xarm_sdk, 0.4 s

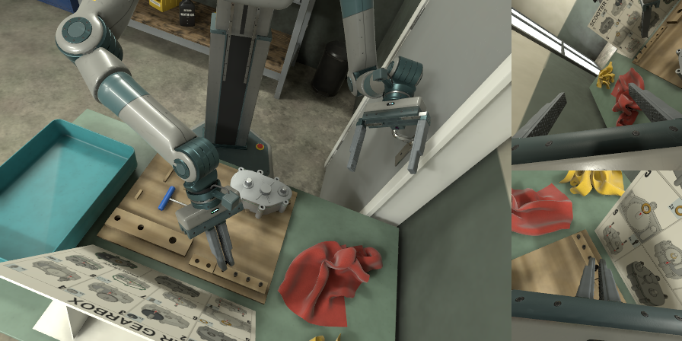R 805 -40 80, 46 31 -83, 56 -83 0, 8. L 643 288 268, 88 -32 -36, -48 -55 -68, 128. Base. Camera 1041 -102 757, -58 17 -79, 4 98 18
right.set_servo_cartesian([804.7, -40.2, 80.0, -179.9, -33.7, 34.0])
right.set_gripper_position(55)
left.set_servo_cartesian([643.1, 288.4, 268.0, -117.9, -39.5, -91.3])
left.set_gripper_position(850)
base.move(0.0, 0.0, 0.0)

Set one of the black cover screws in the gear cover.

right.set_servo_cartesian([734.9, -25.6, 121.2, -180.1, -33.7, 36.9])
right.set_gripper_position(0)
left.set_servo_cartesian([643.0, 288.3, 268.0, -118.0, -39.5, -91.2])
base.move(0.2, 0.0, 0.0)
